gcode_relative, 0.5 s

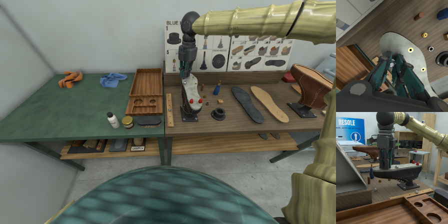R 732 -7 161, 0 0 -100, -65 -76 0, 12. Camera 128 10 502, 66 9 -75, 13 -99 0

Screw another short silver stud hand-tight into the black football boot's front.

G91 G1 X0.0 Y0.0 Z0.0 A0.3 B0.0 C-41.4 S27.6
